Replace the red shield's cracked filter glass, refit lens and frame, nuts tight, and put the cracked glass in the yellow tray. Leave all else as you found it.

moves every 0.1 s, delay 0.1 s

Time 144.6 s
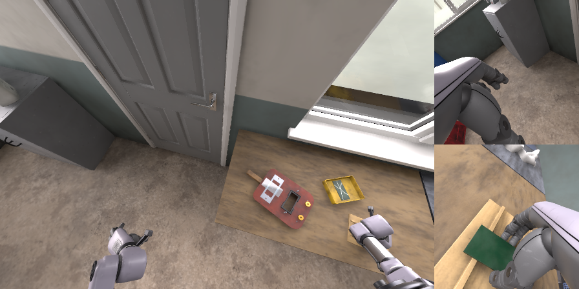C563 R689731246501600499592498462049t515513624i523577625m505577625r489540566l473538559e626628210 L416693245495599512592509462096t515512623i526395624m505394625r484394622l460398603e431637147 E485563

Rt500507500i500497500r500500497
R500498500r500500497l500500498
R500496500t500505500r500500497l500500498
R500494500r500500497
R500492500
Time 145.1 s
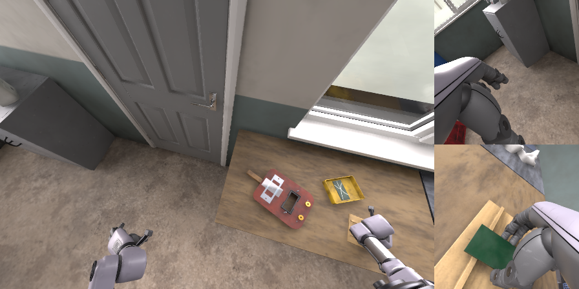C563 R689730246501600499592498462048t515515624i523577625m505578625r489540561l473538555e627627209 L416693245495599512592509462096t515512623i526395624m505394625r484394622l460398603e431637147 E485563

R500488500r500501498l500501499
R500483500
R501478500
R500479500
R500486500
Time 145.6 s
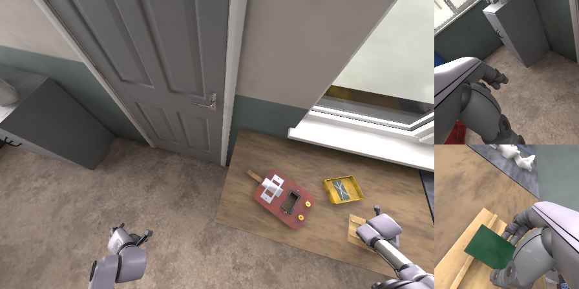C563 R689722246502600499592498462048t515515624i523577625m505577625r488541559l473539554e633618206 L416693245495599512592509462096t515512623i526395624m505394625r484394622l460398603e430637147 E485563

R499494500
hold
hold
hold
R488493505502501495500
R473488510503502490500
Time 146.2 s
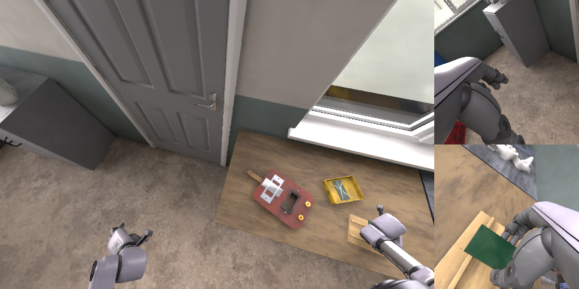C563 R689719246501600499592498462048t515515624i523577625m505577625r488541559l473539554e637613205 L416693245495599512592509462096t515512623i526395624m505394625r484394622l460398603e431637147 E485563

R460487515504503487500
R451488519506504484500
R447490521508504484500
R445493521509505486500
R445496522510504488500
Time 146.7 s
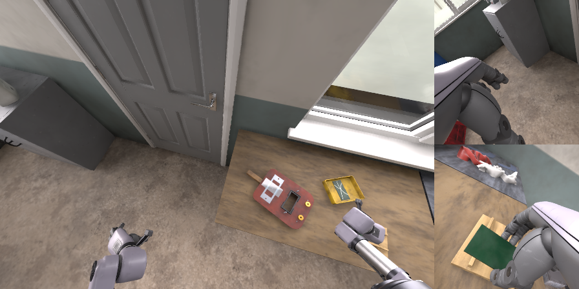C563 R669713254525597507588481456048t515515624i523577625m505577625r488541559l473539554e629621198 L416693245495599512592509462096t515512623i526395624m505394625r484394622l460398603e431637147 E485563

R447498521510504492500
R447499521509504497500t501506500l500500499
R446500522507503502500
R448502523504503507500
R451504522501503511500
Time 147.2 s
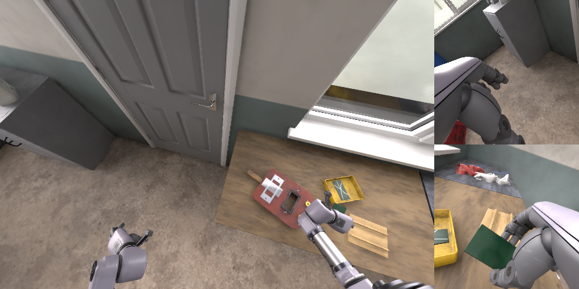C563 R641711266535592520582480446048t515515625i523577625m505577625r488541559l473539553e607639197 L416693245495599512592509462096t515512623i526395624m505394625r484394622l460398603e431637147 E485563

R451505523498504515500
R452507522495504516500
R452510523492504516500
R453514523489504515500
R462514520489504511500
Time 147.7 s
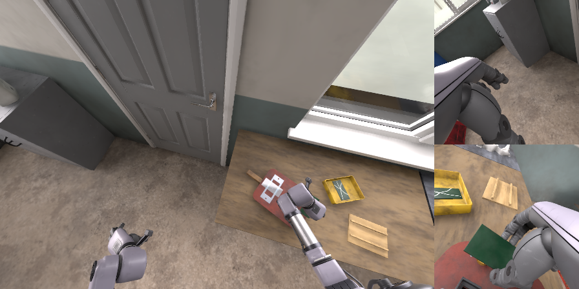C563 R614715277513598512581497441048t515515625i523577625m505577625r488541559l473539553e591649207 L416693245495599512592509462096t515512623i526395624m505394625r484394622l460398603e431637147 E485563

R473512514491503508500
R486507506495501504500
R495503502498500502500
hold
hold
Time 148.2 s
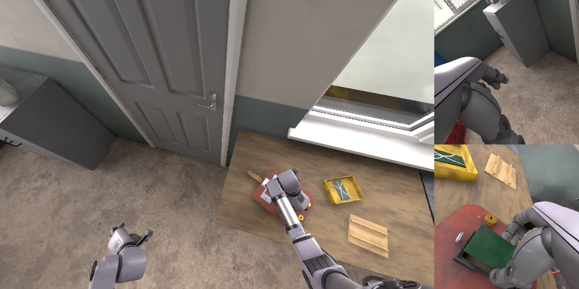C563 R601720282501600499578499438048t515515625i523577625m505577625r488541559l473539553e581652220 L416693245495599512592509462096t515512623i526395624m505394625r484394622l460398603e431637147 E485563

hold
hold
R502505499501499506500
R502510499502498511500
R502511498502499509500
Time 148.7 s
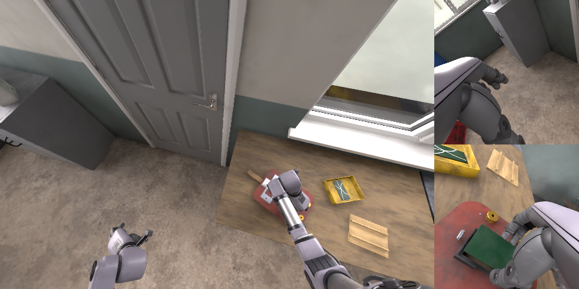C563 R601721282495600500579504439048t515515625i523577625m505577625r488541559l473539553e583652220 L416693245495599512592509462096t515512623i526395624m505394625r484394622l460398603e431637147 E485563

R500509499
R499507500500500501500
R500505501
R501503501
R501503500
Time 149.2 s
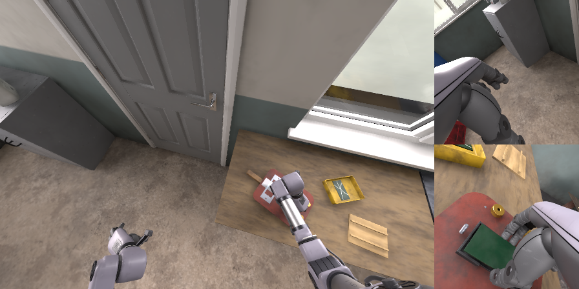C563 R601725282490599501579509439048t515515625i523577625m505577625r488541559l473539553e585651219 L416693245495599512592509462096t515512623i526395624m505394625r484394622l460398603e431637147 E485563

R501502501
R501501502
R501501502502500498500
R501501501503500497500
R500501499503500497500
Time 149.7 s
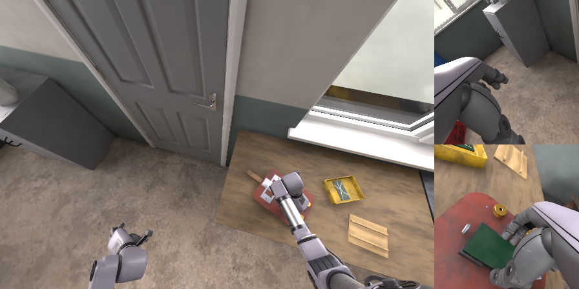C563 R602727283491600503579508439048t515515625i523577625m505577625r488541559l473539553e585652220 L416693245495599512592509462096t515512623i526395624m505394625r484394622l460398603e431637147 E485563

R500501499503501498500
R501501498
R502501498500500499500
R502501498498500498500
R500501499497500496500
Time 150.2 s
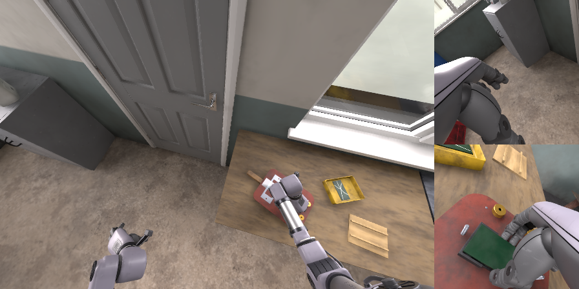C563 R602727282494600505579508439048t515514625i523577625m505577625r488541559l473539553e584652218 L416693245495599512592509462096t515512623i526395624m505394625r484394622l460398603e431637147 E485563

R499501500496500495500
R499502501496500496500
R499502501497500497500
R499501501
R499501500499500499500
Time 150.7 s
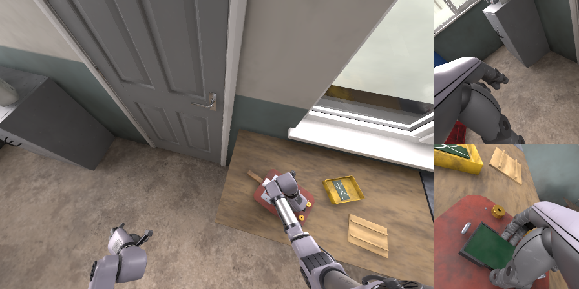C563 R602728282501600499579499439048t515515625i523577625m505577625r488541559l473539553e580653221 L416693245495599512592509462096t515512623i526395624m505394625r484394622l460398603e431637147 E485563

hold
R499501499
hold
Rt500504499i500498500m500498500
Rt500502500i500499500m500499500
R500501500500501500500t499500500i500501500m500501500
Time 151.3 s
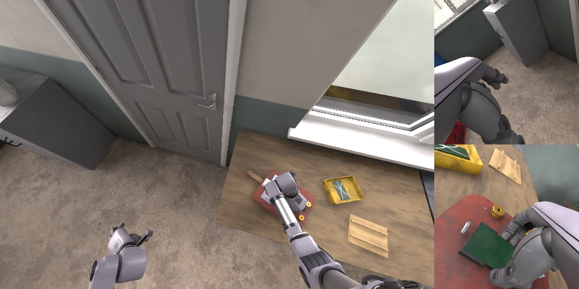C563 R602728282501600499579498439048t516515625i523577625m505577625r488541559l473539553e580653222 L416693245495599512592509462096t515512623i526395624m505394625r484394622l460398603e431637147 E485563

Rt500499500
R500501500500499500500t500499500i500501500m500501500
R499500500500499499500t500498500i500501500m500501500
R499500500500501499500t500496500i500503500m500503500
R500497500t500492500i501506500m500506500r500499502l500499502
